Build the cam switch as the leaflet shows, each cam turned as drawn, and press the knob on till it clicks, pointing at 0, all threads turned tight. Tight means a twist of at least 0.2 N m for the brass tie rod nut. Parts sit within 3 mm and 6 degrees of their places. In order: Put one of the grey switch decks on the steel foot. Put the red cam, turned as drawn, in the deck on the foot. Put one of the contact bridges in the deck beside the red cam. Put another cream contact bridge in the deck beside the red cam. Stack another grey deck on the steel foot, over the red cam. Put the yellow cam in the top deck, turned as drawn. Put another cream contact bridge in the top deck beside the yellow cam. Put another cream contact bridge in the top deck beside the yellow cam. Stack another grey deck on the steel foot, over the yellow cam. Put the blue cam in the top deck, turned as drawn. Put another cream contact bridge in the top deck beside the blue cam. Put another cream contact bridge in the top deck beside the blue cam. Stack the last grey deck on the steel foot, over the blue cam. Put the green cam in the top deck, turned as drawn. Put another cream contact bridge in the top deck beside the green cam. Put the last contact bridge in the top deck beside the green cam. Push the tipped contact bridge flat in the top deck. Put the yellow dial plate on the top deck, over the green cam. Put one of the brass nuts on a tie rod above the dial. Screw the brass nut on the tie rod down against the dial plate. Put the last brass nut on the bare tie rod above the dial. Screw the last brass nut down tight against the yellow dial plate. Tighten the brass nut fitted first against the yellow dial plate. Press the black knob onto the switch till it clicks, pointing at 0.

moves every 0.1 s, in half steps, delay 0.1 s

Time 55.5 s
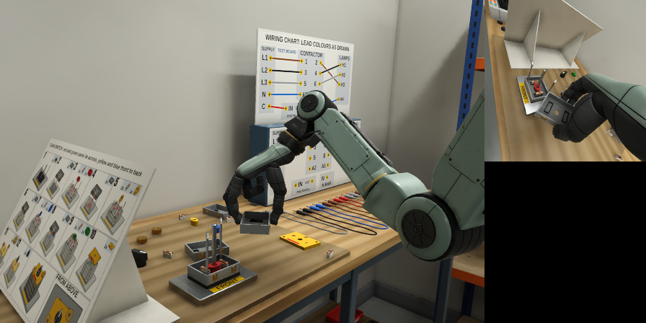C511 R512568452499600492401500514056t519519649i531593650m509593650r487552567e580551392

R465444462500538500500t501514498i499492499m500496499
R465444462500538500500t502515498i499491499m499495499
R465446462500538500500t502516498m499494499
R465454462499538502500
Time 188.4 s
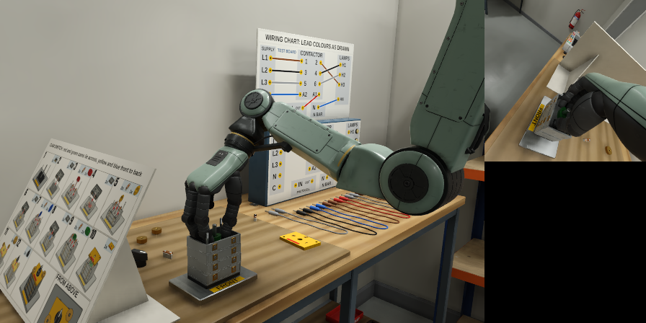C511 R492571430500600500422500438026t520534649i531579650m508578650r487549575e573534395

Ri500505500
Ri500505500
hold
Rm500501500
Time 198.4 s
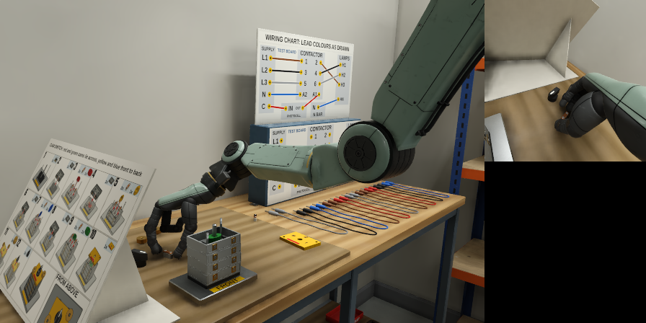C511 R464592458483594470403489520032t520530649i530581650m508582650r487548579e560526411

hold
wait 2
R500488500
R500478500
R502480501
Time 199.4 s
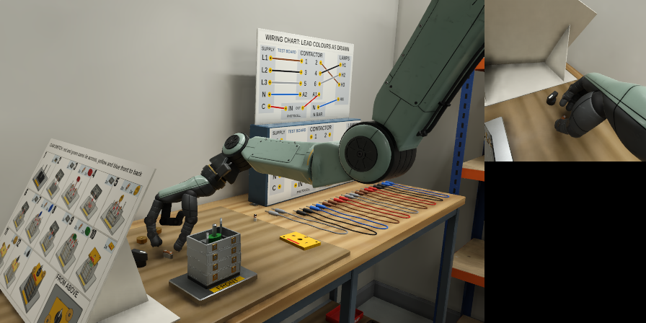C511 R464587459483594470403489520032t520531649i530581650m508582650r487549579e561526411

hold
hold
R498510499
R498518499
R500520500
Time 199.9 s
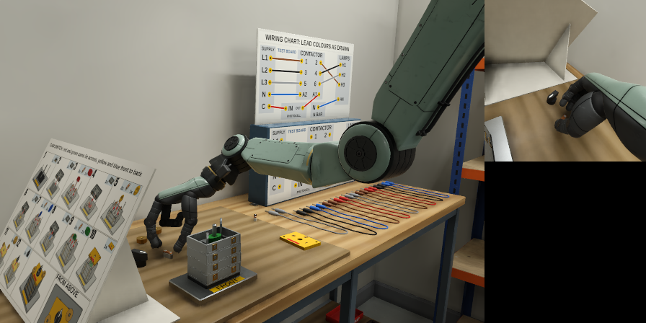C511 R464589458483594470403489519032t520531649i530581650m508582650r487549579e560526411

R500516500
R500508500
hold
R500500500
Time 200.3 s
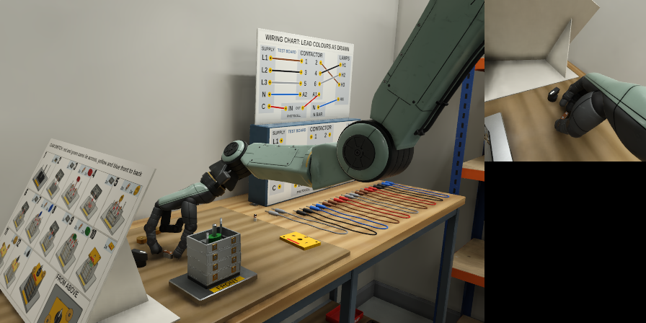C511 R463591458483594470403489519032t520531649i530581650m508582650r487549579e560526412

Rt500506500i500496500m500496500
Rt500507500i500495500m500494500
Ri500495500m500494500
Rt500503499i500499500m500498499
Rt500503499i500499500m500499499r500500499
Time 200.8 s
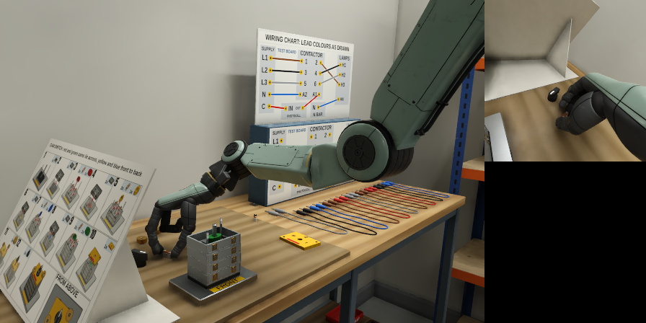C511 R463592458483594470403489519021t520536649i530577650m508577650r487549579e560526412

Ri500499500m500498499r500500498
hold
Rt499502500r500500498
R500494500
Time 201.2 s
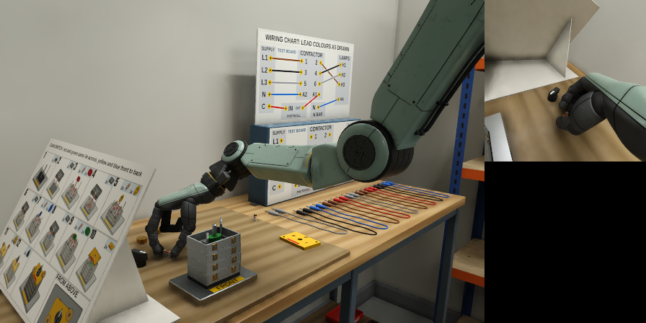C511 R463592458483594470403489519020t520537649i530576650m508576650r487549578e560526412

R500484500
R500476500
R501474498
R501480498
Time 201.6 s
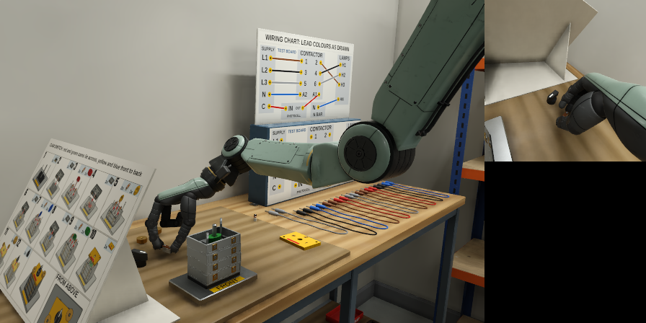C511 R463588458483594470403489519020t520537649i530575650m508576650r487549577e560526411

hold
hold
hold
hold
R499512502
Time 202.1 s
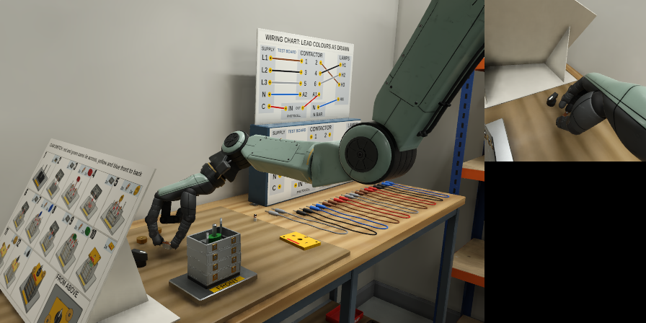C511 R464586458483594470403489519020t520537649i530575650m508576650r487549577e561527411

R499524502
R500526500
R500520500m500499500
R500512500t500501500
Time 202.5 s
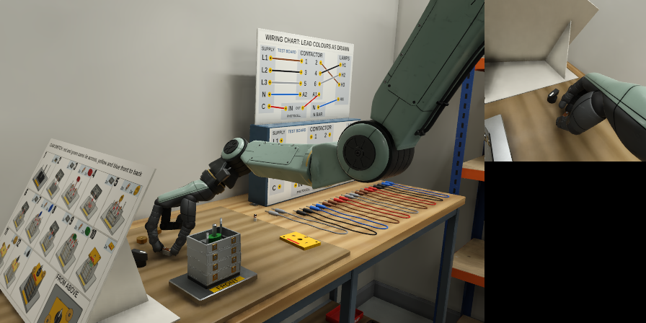C511 R463591458483594470403489519020t520537649i530575650m508577650r487549577e560526412

Rt500499500m500501500
Ri500501500
Rt500499500i500502500m500501500
Rt500498500m500501500
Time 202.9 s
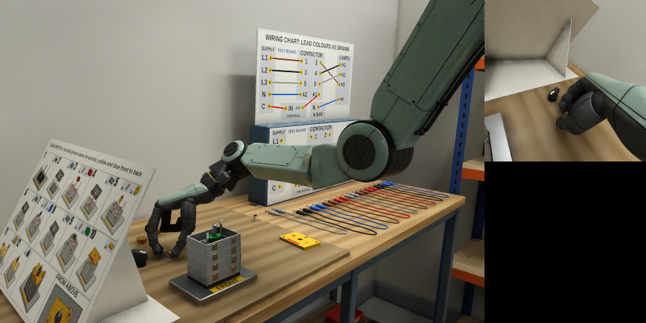C511 R463592458483594470403489519022t520536649i530576650m508578650r487549577e560526412

Rt500497500i500504500m500503500
Rt500494500i500505500m500505500r500500501
Rt500496500i500504500m500503500r500500502
hold
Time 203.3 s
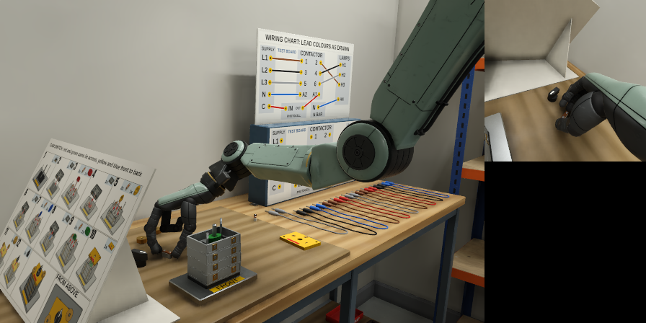C511 R463592458483594470403489519030t519532649i530581650m508581650r487549577e560526412

Rr500500502
hold
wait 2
R500488500
R500478500
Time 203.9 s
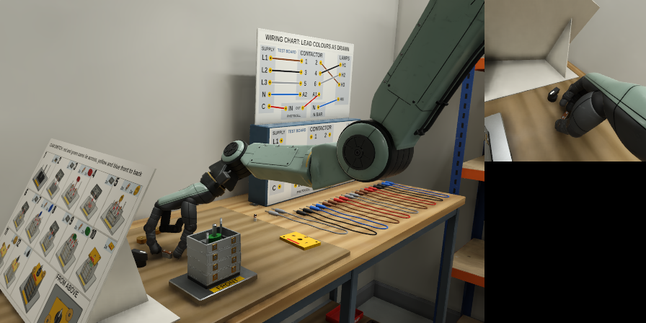C511 R463591458483594470403489519032t519531649i530582650m508582650r487549579e560526412

R500480500498498499500
R499486502
hold
hold
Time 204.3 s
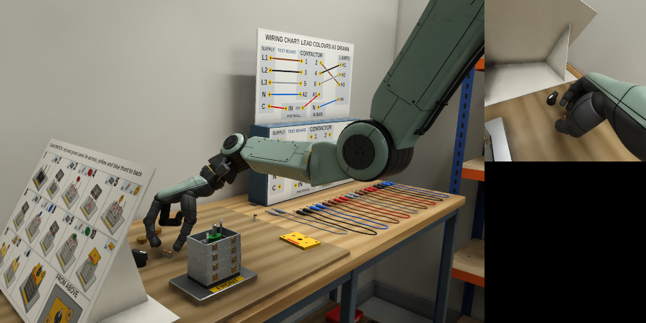C511 R463587459484594470402489519032t519531649i530582650m508582650r487549579e560526412

hold
R501508498
R501516498
R501520498
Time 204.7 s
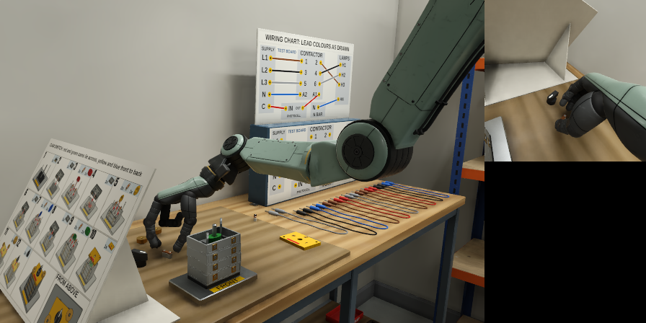C511 R463589458484594469402490519032t519531649i530582650m508582650r487549579e560526412

R500516500
R500510500
R500502500
hold
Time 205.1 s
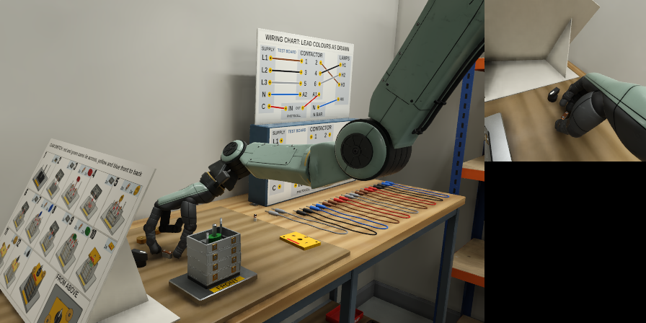C511 R463592458484594469402489519032t519531649i530582650m508582650r487549579e559525412

Rt500504500i500498500m500497500
Rt500507500i500495500m500494500
Ri500495500
Ri500495500m500496500
Rt500503499i500499500m500498499r500500499
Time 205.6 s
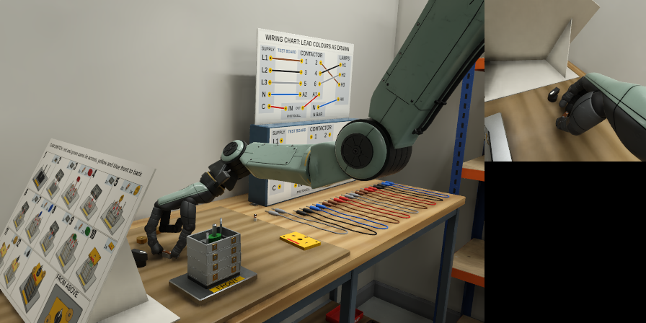C511 R463592458484594469402489519022t519536649i530578650m508577650r487549579e559526412

Rr500500498
R500498500t500503499i500499500m500497499
R500490500r500500498
R500480500
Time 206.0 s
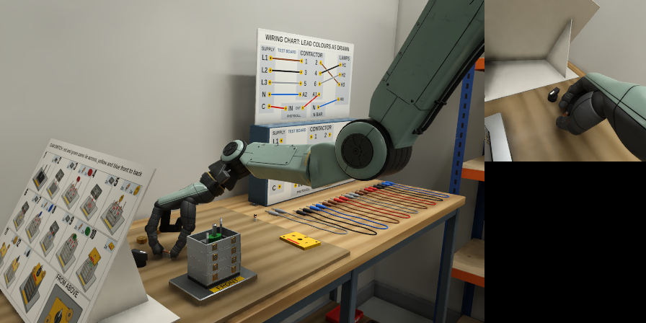C511 R463591458484594469402489519020t520538649i530576650m508577650r487549578e559526412

R500474500
R500476500
R500486500
R500496500
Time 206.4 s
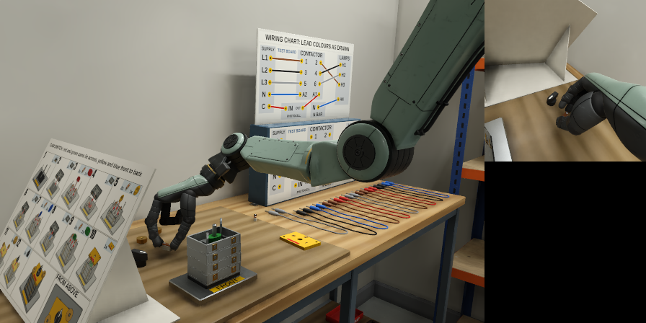C511 R463586458484594470402489519019t520537649i530575650m508576650r487549577e560526412

hold
hold
R505482496
R509464487500502500500
R522452471500506500500
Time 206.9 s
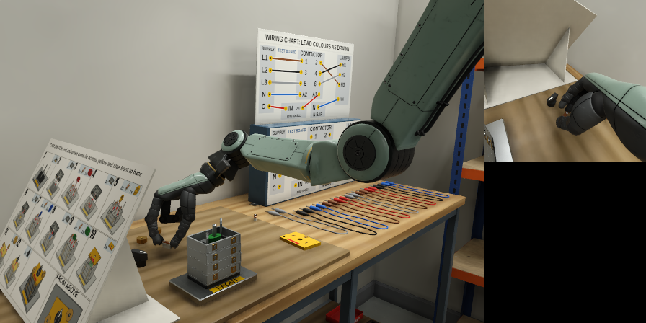C511 R464585458484594470402489519019t520537649i530575650m508576650r487549577e560526411

R531446457500510500500
R538446448500512500500
R542446440498514499500
R546448436498514499500
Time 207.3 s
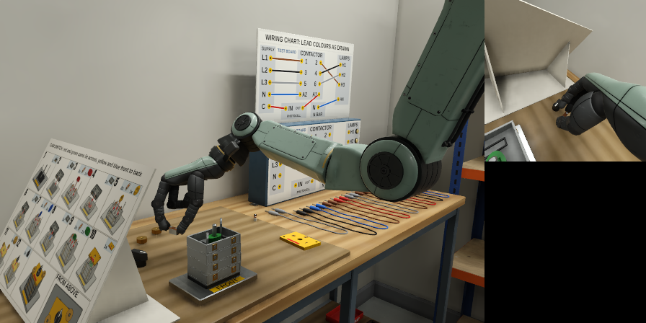C511 R470573450482594472404489525019t520537649i530575650m508576650r487549577e569532401

R550448429498514499500
R552452425498516499500
R550458429497516501500
R544474440497512501500
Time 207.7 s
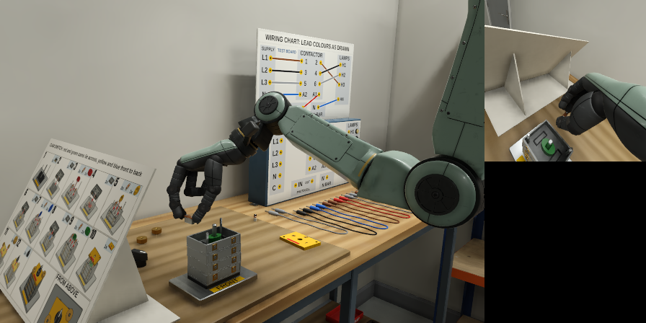C511 R480562435478594474408489537019t520537649i530575650m508576650r487549577e582537386

R531496457498508499500
R517510475498506499500
hold
hold
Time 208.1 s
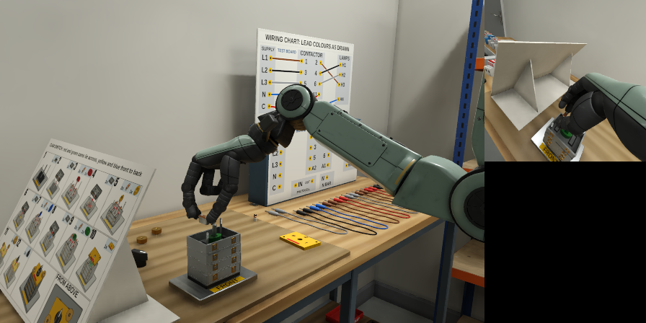C511 R487560425476594475411489544019t520537649i530575650m508576650r487549577e592537377

hold
hold
R502502501499500502500
R504508502496500503500
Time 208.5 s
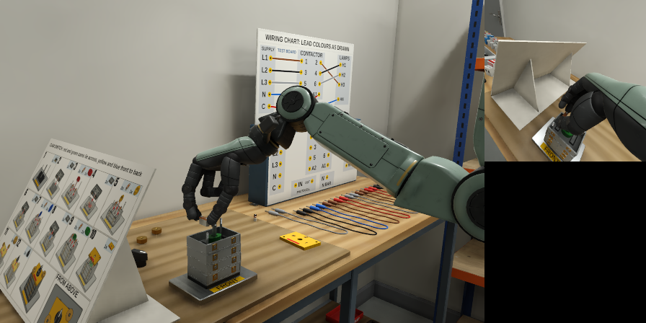C511 R487560425476594475411489544019t520537649i530575650m508576650r487549577e591537377

R504516502496500503500
R502522501498500504500
R500526500499500502500
R500526500
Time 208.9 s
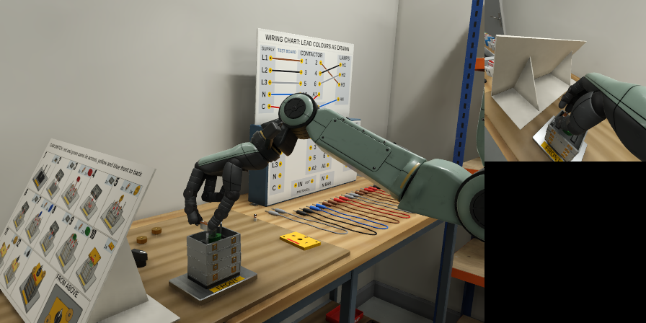C511 R488564425474593473411488544019t520537649i530575650m508576650r487549577e593537375

R498520499
R499516497
hold
hold
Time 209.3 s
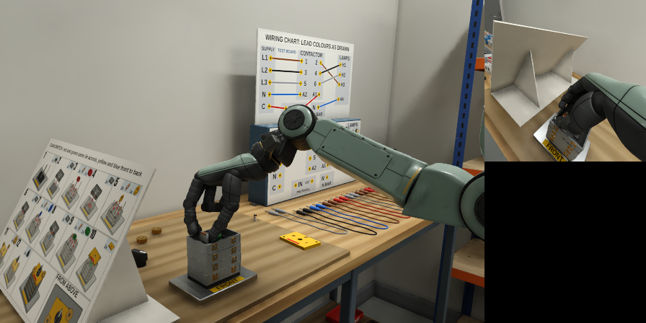C511 R488568425474593472411488544019t520538649i530575650m508576650r487549577e593537375

hold
R500500500503502499500
R500498500504502497500
hold
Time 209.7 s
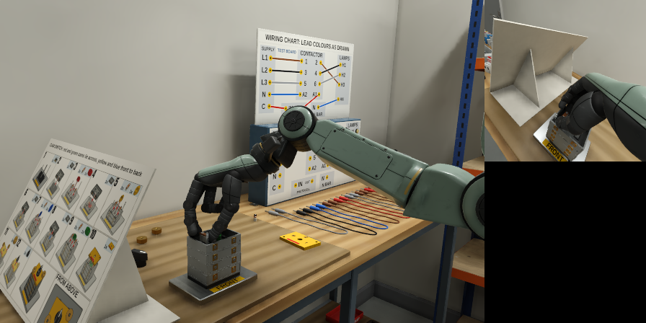C511 R488568425474593474412488545019t520538649i530575650m508576650r487549577e594537375

R500498500501500498500
hold
hold
Rt500501500m500499500
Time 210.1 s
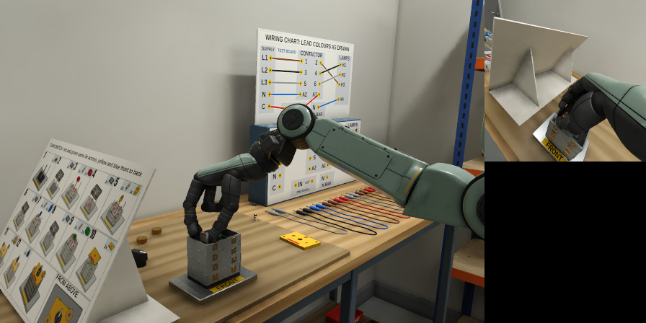C511 R488567425475593475411489545019t520538649i530575650m508576650r487549577e594537375

Rt500499500m500499500
Ri500501500m500501500
Rt500499500
Rt500499500i500502500m500502500
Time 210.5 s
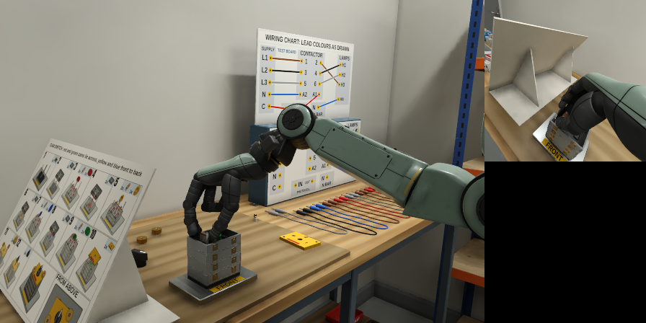C511 R488567425475593475411489545021t520536649i530575650m508577651r487549577e593537375

Rt500498500i500502500
Rt500497500i500503500m500502500
Rt500496500
hold
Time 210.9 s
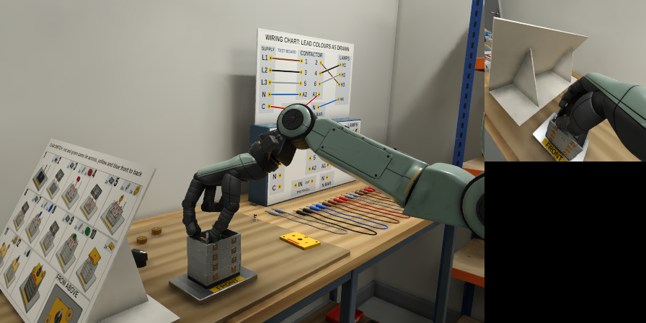C511 R488567425475593475411489545024t520536649i530578650m508579651r487549577e593537375

Rt500496500
hold
hold
Rt500497501
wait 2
R500486500
R503468504
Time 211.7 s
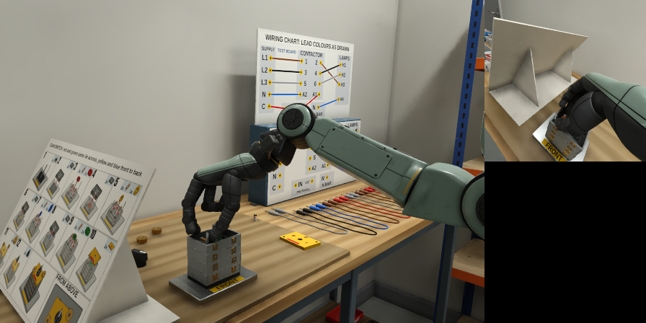C511 R488567425475593474411489545027t520534649i530579650m508580651r487549577e593537375

R506454523500506500500t500499500r500500501
R513450545499512502500i500502500m500501500r500500502
R519468568497516501500t500499500i500503500m500502499
R524490584497520501500r500500502
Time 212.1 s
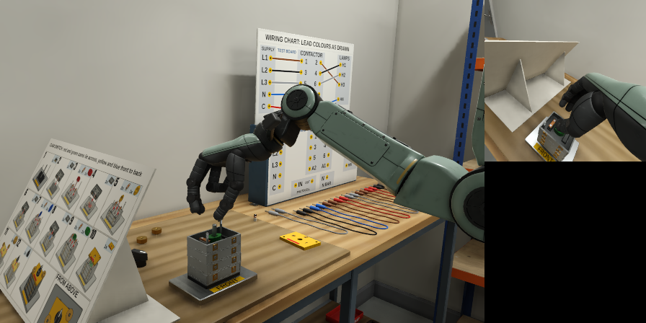C511 R490557434473593476415489552030t520531649i530580650m508580650r487548578e590537378

R525506591498524504500
R527518592498524504500
R529524593499524502500
R529528593499526502500
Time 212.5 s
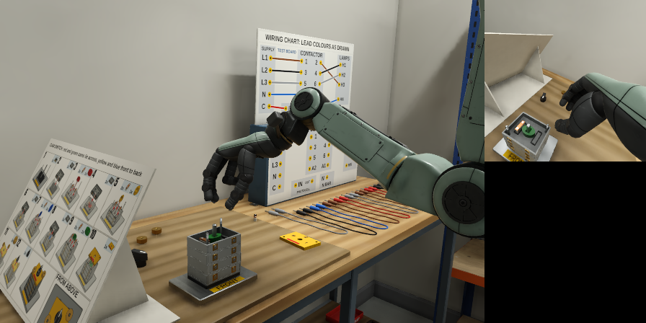C511 R496560455466592479426488566032t520531649i530582650m508582650r487548579e587537383

R528532595499526502500
R528532595501524503500
R528532595501524503500
R528532595501526503500
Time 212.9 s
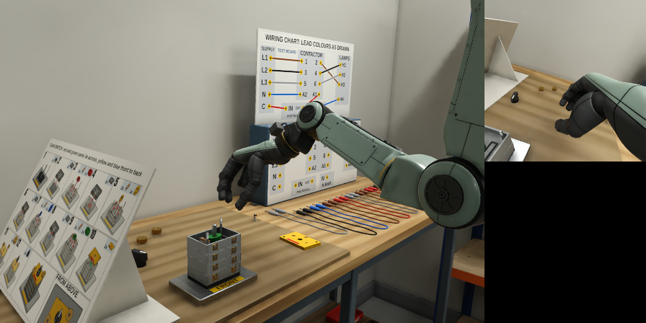C511 R501566473462591483438488577032t520531649i530582650m508582650r487548579e586537387

R526532594501526503500
R526532594501526503500
R526532594501526503500
R527534592502526501500
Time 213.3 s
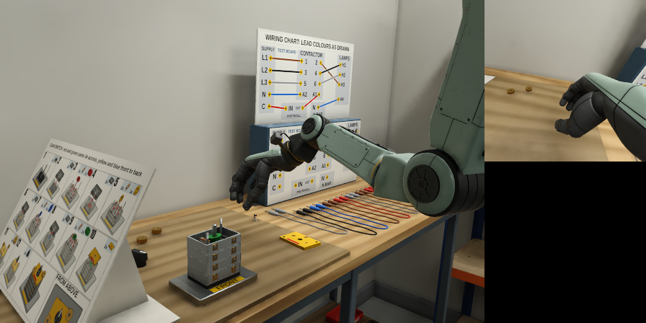C511 R506573494457590490454487588032t520531649i530582650m508582650r487548579e583535396

R527536592502526501500
R525536591501524503500
R524536584501522503500
R521536574502520501500
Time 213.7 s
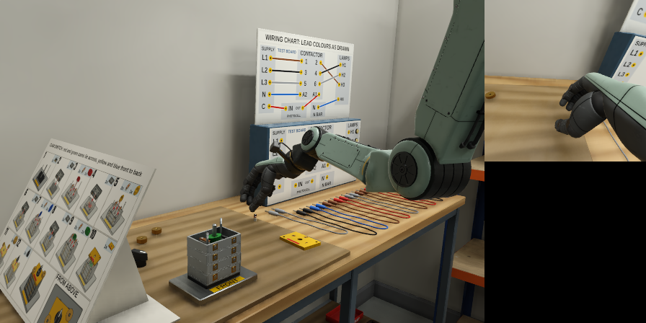C511 R512580515453588497470487595032t520531649i530582650m508582650r487549579e581532407

R516532553502516501500
R509526531502510501500
R503516515503506499500
hold
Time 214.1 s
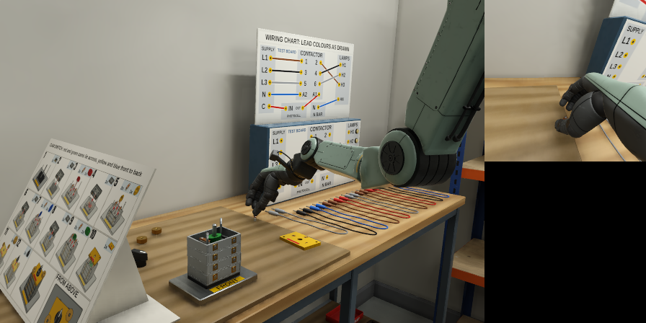C511 R515587525452588502480487597032t520531649i530582650m508582650r487549579e579529415

hold
hold
R499512497500498500500
R499520497
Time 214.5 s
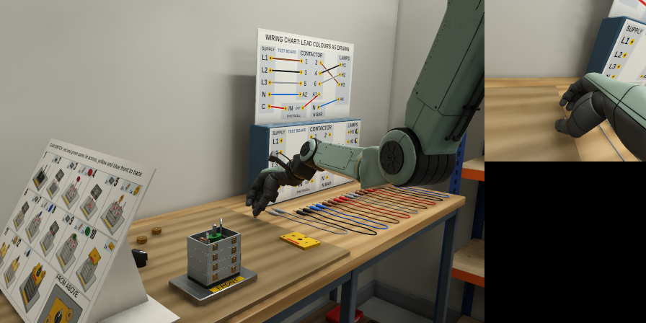C511 R515587526453588503480486597032t520531649i530582650m508582650r487549579e579529415

R499522497500498500500
R498518499
R500510500
hold
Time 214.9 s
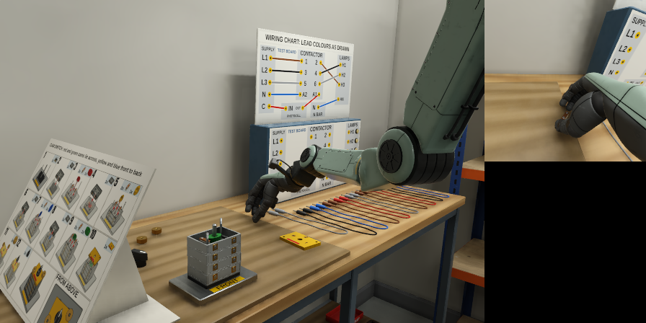C511 R515592525453588502479486597032t520531649i530582650m508582650r487549579e579529416

hold
Rt500503500i500498500m500499500
Rt500507500i500495500m500495500
Ri500495500
Ri500495500m500495500
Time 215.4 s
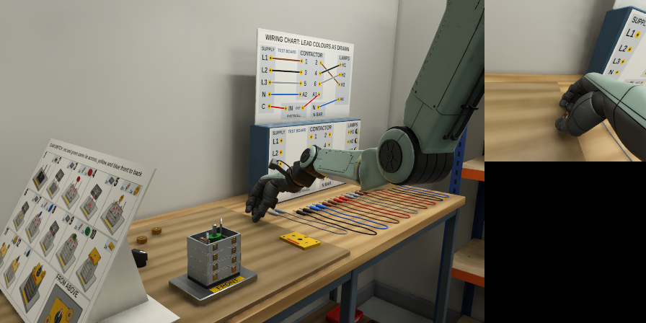C511 R515592525453588502479486597025t520535649i530579650m508579650r487549579e579529416

Rt500502499i500498500m500499500
Rt500502499r500500499
Rt500503499i500499499m500499499r500500498
hold
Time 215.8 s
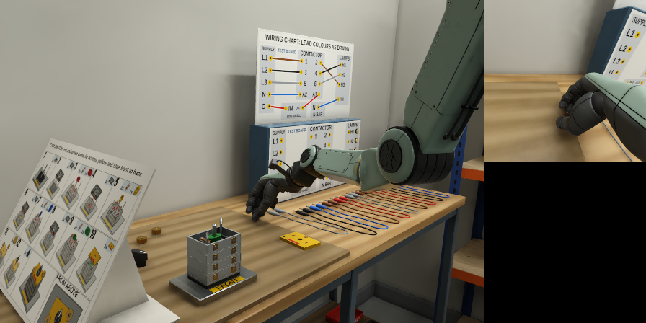C511 R515592525453588502479486597020t520538648i530576650m508577650r487549579e579529416

R500498500r500500498
R500490500
R500480500
R500476500
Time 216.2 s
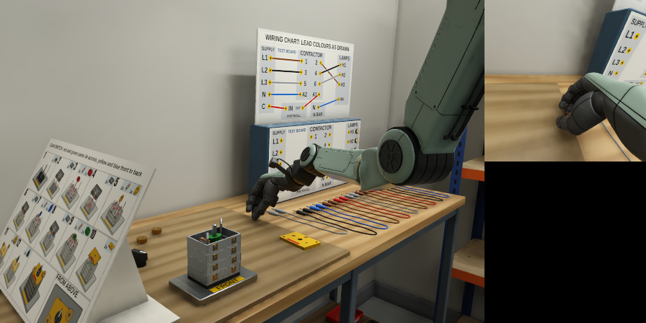C511 R515590525453588502479486597019t520538648i530574649m508577649r487549577e579529416

R501476498
R501486498
R500496500
hold
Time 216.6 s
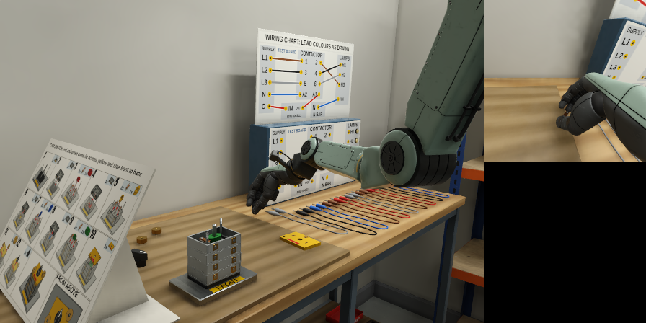C511 R515586525453588502479486597019t520538648i530574649m508577649r487549577e579529415

hold
R500512500
R500524500
R500526500
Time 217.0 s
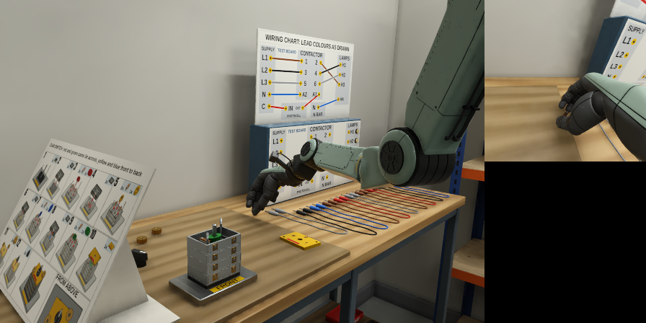C511 R515588525453588502479486597019t520538648i530574649m508577649r487549577e579529415

R499520502t499501500
R500512500t500501500m500499500
Rt500499500m500501500
Ri500501500
